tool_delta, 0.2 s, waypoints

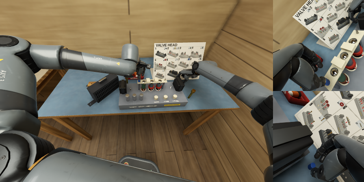R 365 510 555, 1 100 1, -47 0 88, 24, tips 17 27 124, 25 67 124, 6 67 125, -13 40 67. L 26 385 470, 0 100 1, -37 1 -93, 23, tips 17 -28 123, 25 -66 125, 6 -67 125, -13 -40 67. Camera 1357, 0 75 66, 100 0 0

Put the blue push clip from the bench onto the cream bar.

R500502521500500500493t500505500i500496500m500495500r500500500 L499500493500500500501t500501501i500500500m500500500r500500500
